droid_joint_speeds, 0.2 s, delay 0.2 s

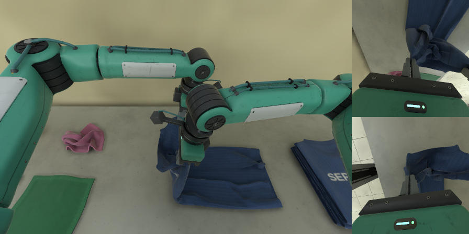R joints 88 28 -83 133 89 -83 14, 363 -14 1065, 0 23 -97, 100 0 0, 3. L joints 99 10 -96 93 97 -98 -8, 536 -17 1063, -1 23 -97, -100 1 1, 3. Torso joints 683. Base. Head 0 46. Camera 137 -1 1475, 69 0 -72, 0 -100 0

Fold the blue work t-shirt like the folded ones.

[0.10, 0.35, 0.11, 0.12, 0.23, 0.05, -0.21, 0.97, 0.07, -0.28, 0.06, -0.29, 0.08, -0.14, -0.01, 0.98, -0.001, 0.000, 0.000, 0.00, 0.00, 0.00]
